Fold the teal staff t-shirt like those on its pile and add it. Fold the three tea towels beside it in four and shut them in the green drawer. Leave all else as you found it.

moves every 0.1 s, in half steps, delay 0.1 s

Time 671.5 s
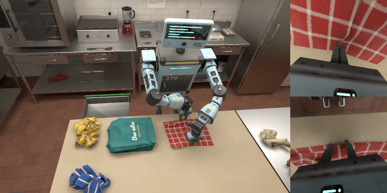C542 R588795505500600500596500527039e520712485 L597796444500600500598500519003e643710498

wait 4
R501502499 L500502500
R500506500
R500506500
R500508500
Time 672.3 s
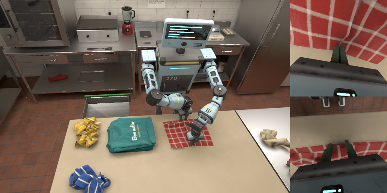C542 R588796505500600499596500527041e520712485 L597796444500600500598500519003e643710498

hold
R500506500501500499500
hold
R500506500501500499495
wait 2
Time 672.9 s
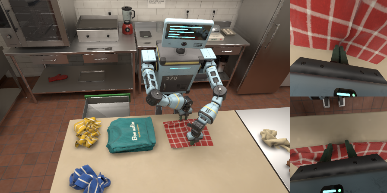C542 R588796505500600500596500527037e520712485 L597796444500600500598500519003e643710498

hold
R500506500501500499496
hold
R500506500500502500496
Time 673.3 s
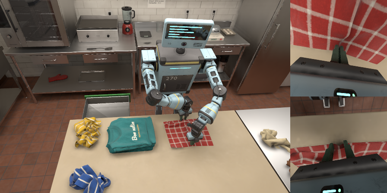C542 R588796505500600500596500527032e520712485 L597796444500600500598500519003e643710498

hold
R501506501501500499496
hold
R500506500500500500496
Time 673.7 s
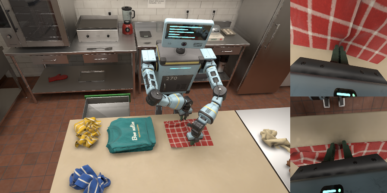C542 R588796505500600500596500526025e520712485 L597796444500600500598500519003e643710498

hold
R500506500501500499495
hold
R500506500500500500497
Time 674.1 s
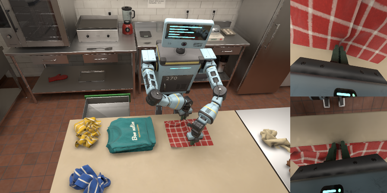C542 R588796505500600500596500527016e520712485 L597796444500600500598500519003e643710498

hold
R501506501500500500493
R501506501501500499493
R499506501
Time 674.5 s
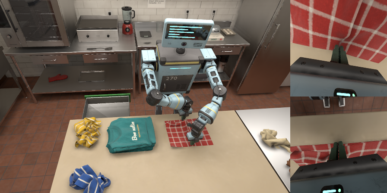C542 R588796505500600500596500527004e520712485 L597796444500600500598500519003e643710498

hold
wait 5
R499506501500502500500
hold
R499508501500500500500
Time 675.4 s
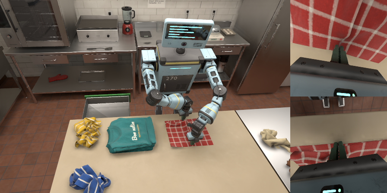C542 R588796505501600500597500526004e520713485 L597796444500600500598500519003e643710498

hold
R499506501
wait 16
R499508501
hold
R499506501
hold
hold
hold
hold
hold
hold
hold
hold
hold
hold
hold
hold
hold
hold
R499508501
hold
R499506501
hold
hold
hold
hold
hold
hold
hold
hold
R500502500500500500505
hold
hold
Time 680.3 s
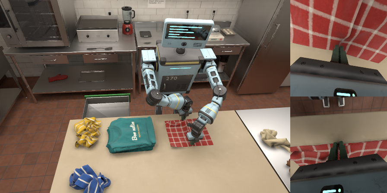C542 R588796505501600500596500526008e520713485 L597796444500600500598500519003e643710498

R499504501500500500495
hold
hold
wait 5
R500492500 L500490500
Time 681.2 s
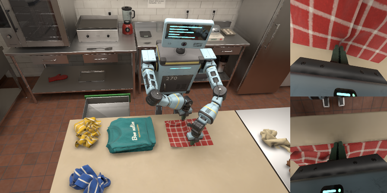C542 R588796505501600499596500526003e520713485 L597796444500600500598500519003e643710498

R499478499503502500500 L500476500
R499462499 L500460500
R499452501501502501500 L499452501
R500448500 L500448503
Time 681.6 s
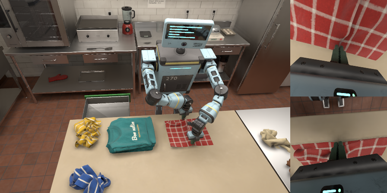C542 R588791505501600501597499526003e519710484 L597791443500600500598500519003e645707498

R500448500501502501500 L501446501
R503450500501504501500e501466496 L504448501500502500500
R507450501500504500500 L507450501497504500500
R514450502500506500500 L513450501496504499500
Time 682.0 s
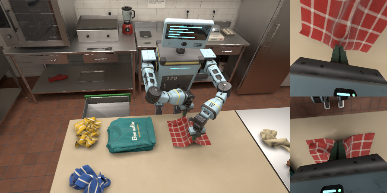C542 R588779505500600501597500524003e518704483 L598779444500600500598500518003e648700497

R521452504500506500500 L517452502496502499500
R526454502500506500500 L521454501497502500500
R528456502500506500500 L524454501497502500500
R530456501 L526456502496502499500
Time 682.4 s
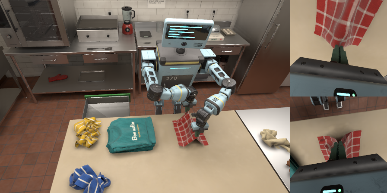C542 R593768505500600501598499520003e521698483 L601768444500600496599500516003e654693498

R528454502500504500500 L526456502496504499500
R526454502500506500500 L523456502496504499500
R526454502500506500500e523470505 L523454502496502499500
R524456501 L523452499496502499500
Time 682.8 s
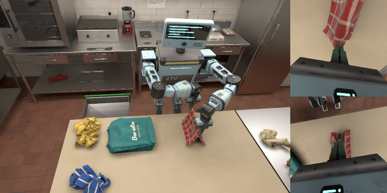C542 R599758506500600501599500516003e526693484 L607758444501600493599500514003e661687501

R525454499500504500500 L521454501494504500500
R525454499500506500500 L521454501494504500500
R524454501500506500500 L521456501496502499500
R518464501 L518464501496502499500e514474511
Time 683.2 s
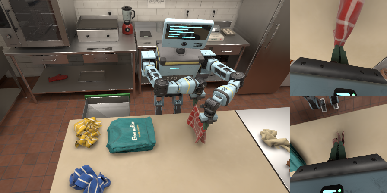C542 R605748506500600501599500512003e531687485 L612748445501599488599500512003e666681503

R513474501500502500500 L511474500
R507486501 L506486500
hold
hold
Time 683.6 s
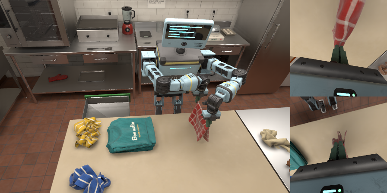C542 R608742506500600501599500511003e534684487 L614741445501599487599500511003e669678505

hold
L500500500
hold
hold
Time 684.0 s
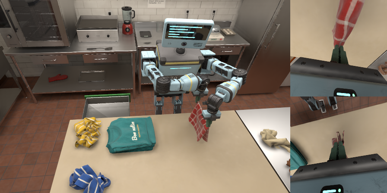C542 R608742506500600501599500511003e534684486 L615741445501599487599500511003e669678505

hold
hold
hold
hold
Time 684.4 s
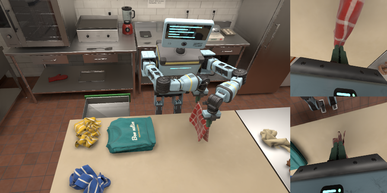C542 R608742506500600501599500511003e534684486 L615741445501599487599500511003e669678505

hold
hold
hold
hold
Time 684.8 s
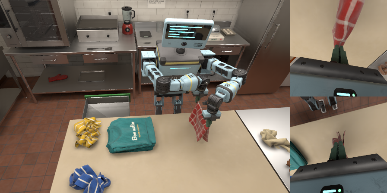C542 R608742506500600501599500511003e534684486 L615741445501599487599500511003e669678505

hold
hold
hold
hold
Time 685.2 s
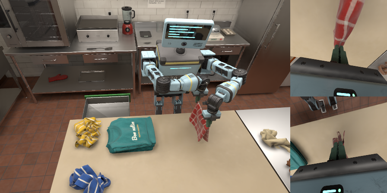C542 R608742506500600501599500511003e534684486 L615741445501599487599500511003e669678505

hold
hold
hold
hold
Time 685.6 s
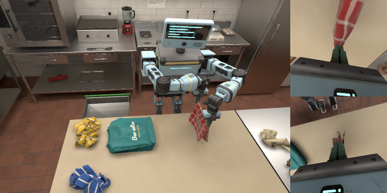C542 R608742506500600501599500511003e534684486 L615741445501599487599500511003e669678505

hold
hold
hold
hold
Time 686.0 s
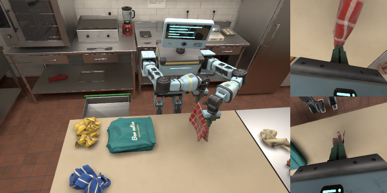C542 R608742506500600501599500511003e534684486 L615741445501599487599500511003e669678505

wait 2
B497498500
B490495500
R499500501 B481490500
B472486500
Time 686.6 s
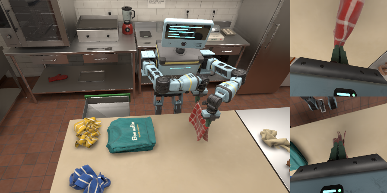C542 R606742507500600501599500511003e533684488 L613742446501599487599500511003e668678507

B465482500
B458478500
B453475500
B448473500
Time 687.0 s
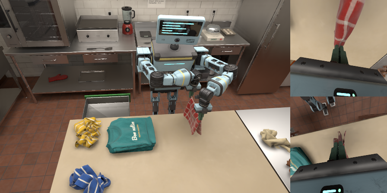C542 R596742523500600501599500511003e523684502 L603742462501599487599500511003e658678521

B445471500
B441469500
B440469500
B441469500
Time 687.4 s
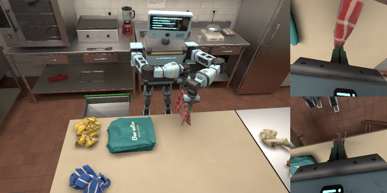C542 R580742547500600501599500511003e508684525 L587742486501599487599500511003e643678544

B442470500
B444471500
B448473500
B452475500
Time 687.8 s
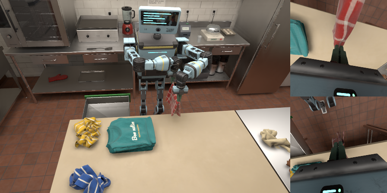C542 R564742571500600501599500511003e492684549 L570741510501599486599500511003e627678568

B458478500
B465481500
B472485500
B480490500
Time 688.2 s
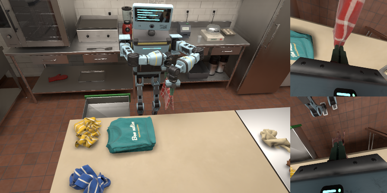C542 R552742588500600501599500511003e480684567 L559741527502599486599500511003e615678586

B489494500
hold
B499497500
B499492500
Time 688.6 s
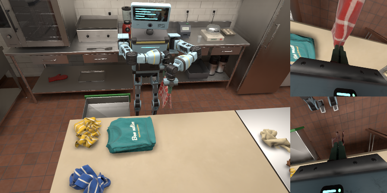C542 R550742592500600501599500511003e476684573 L557742531501599487599500511003e610678591

B499486500
L493496502499502499500 B498481500
B497477500
B496474500
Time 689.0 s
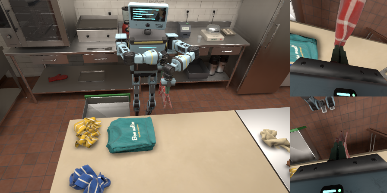C542 R542742592500600501599500511003e468684573 L548741531501599486599500510003e603677591

B496471500
B496468500
L499500501 B496465500
B496464500
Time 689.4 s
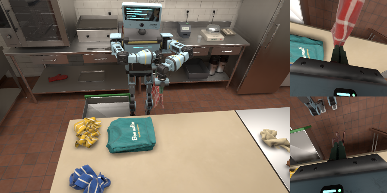C542 R530742592500600501599500511003e458684573 L537741531501599486599500510003e592677591

B497464500
B497465500
B496466500
B496467500
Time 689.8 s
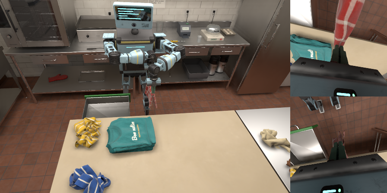C542 R513742592500600501599500511003e442684573 L520742531502599486599500510003e577677591

B496470500
B497472500
B498476500
B498480500
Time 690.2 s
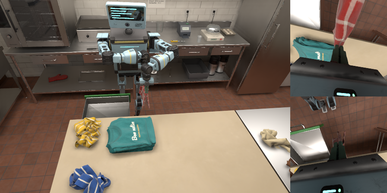C542 R500742592500600501599500511003e428684573 L507741531502599486599500510003e563678591

B498485500
B499490500
B499495500
hold
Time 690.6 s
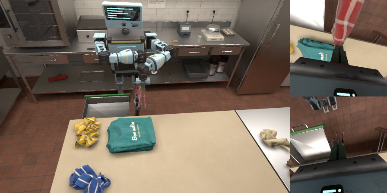C542 R494742592500600501599499511003e420684573 L501741531502599486599500510003e555678591

hold
hold
hold
hold
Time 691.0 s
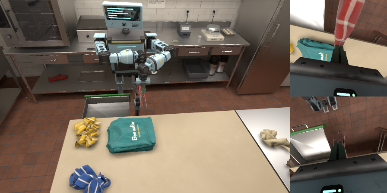C542 R494742592500600501599500511003e420684573 L501742531501599486599500510003e555678591

hold
R500516500 L500516500497500500500
R500536500 L500536500
R501556501 L500558500496500499500
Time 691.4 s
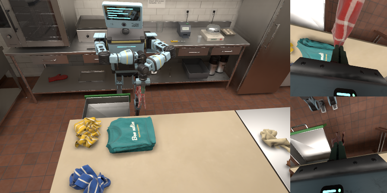C542 R494744592500600501599500511003e420685573 L501744531502599485599500511003e555678591

R501568499 L499570499493500499500
R501574499 L499576499492500500500
R501576501 L501576499492500500500
R501576501e506536503 L501576499492502500500
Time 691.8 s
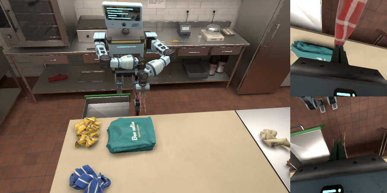C542 R494762592500600501599500511003e421696573 L501762531502598480599500511003e556687590

R500576500499500499500 L500576500492502500500
R500574500 L499576499492500500500
R500574500 L499576499491500497500
R500574500 L499576499491500497500e486534495
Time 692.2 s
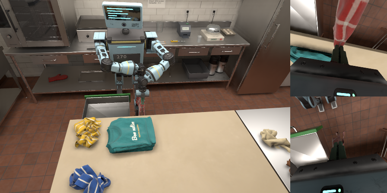C542 R494777592500600500599500511003e422702573 L501777531503597475599500511003e555694590

R500574500 L499574499492500500500
R501574501 L499574499492500500500
R501572501e510536515 L500574500492500500500
R500560500e510526512 L500560500
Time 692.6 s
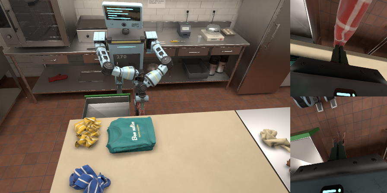C542 R494794592500600501599500510003e424712576 L500794531503595469599500510003e552703589

R501542499 L501542499496500499500
R500522500 L500524500
R500504500
hold
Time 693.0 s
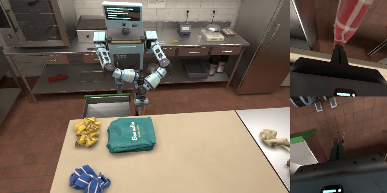C542 R494801592500600500599500510003e425717578 L501801530504594466599500511003e550709589

hold
R500500500
hold
hold
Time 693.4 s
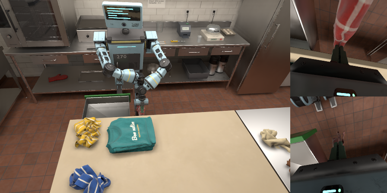C542 R494801592500600500599500510003e425717578 L501801530504594466599500511003e550709589

hold
hold
hold
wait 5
B500498500
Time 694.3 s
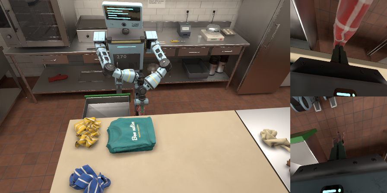C542 R494801592500600500599500510003e425717578 L501801530504594466599500511003e550709589

B500494500
B500490500
B500487500
B500484500
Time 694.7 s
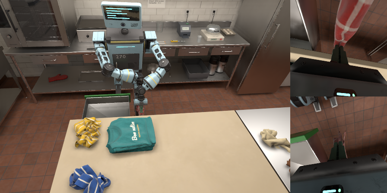C542 R491801591500600500599500510003e423717578 L498801530504594466599500511003e548709589

B500480500
B500477500
B500474500
B500472500
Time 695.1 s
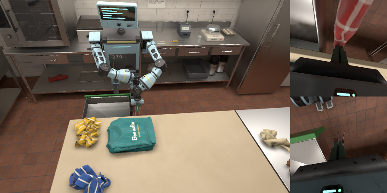C542 R482801590500600500599500510003e414717577 L489801529504594466599500511003e539709588

B500470500
B500468501
B500466501
B500464500
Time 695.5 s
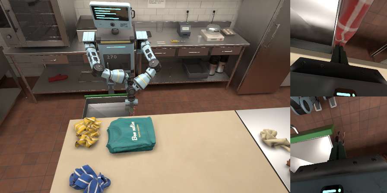C542 R469801589500600500599500511003e401717575 L475801528504594466599500511003e526709587

B499463500
B499463500
B500462500
B500462500
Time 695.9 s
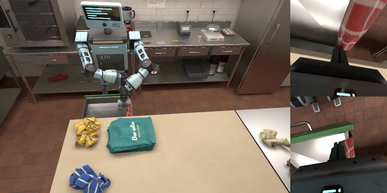C542 R452801588500600500599500511003e385717574 L459801526504594466599500511003e510709585

B500463500
B500463500
B500464500
B500465501
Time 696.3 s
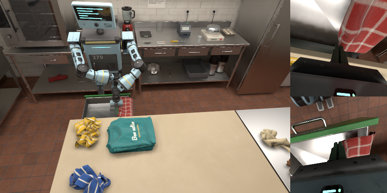C542 R435801586500600500599500511003e368717572 L442801524504594466599500511003e493709583

B500467501
B500469500
B500471500
B500474500
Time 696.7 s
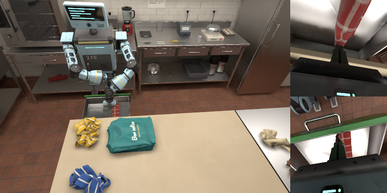C542 R421801584500600500599500511003e354717570 L428801523504594466599500511003e479709582

B500476500
B500479500
B500482500
B500486500
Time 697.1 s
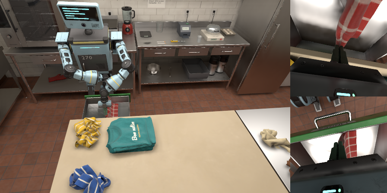C542 R410801583500600500599500511003e341717569 L417801521504594466599499511003e466709580

B500489500
B500493500
B500496500
hold
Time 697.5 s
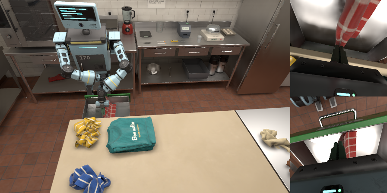C542 R407801582500600500599500511003e338717568 L413801521504594466599499511003e463709580

hold
hold
R493504499 L492504500
R482510496 L480510498
